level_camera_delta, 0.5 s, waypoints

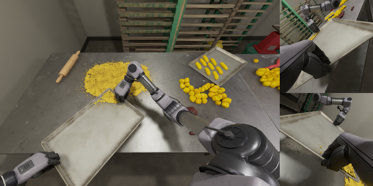R -106 624 364, -12 98 -14, -63 -18 -75, 2, tips 14 35 125, 21 52 126, 5 52 125, -11 51 123, -28 48 109. L -399 624 16, 11 98 15, -64 19 -75, 2, tips 15 -37 124, 21 -53 126, 5 -54 125, -11 -52 122, -28 -49 109. Base. Head -51 56. Camera 732, 0 83 56, 100 0 0

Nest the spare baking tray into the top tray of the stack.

R517457431500498499498t507542477i498475487m500488494r501493497l500500500 L523458425498498500498t506463479i498523488m500511494r501506497l500500500
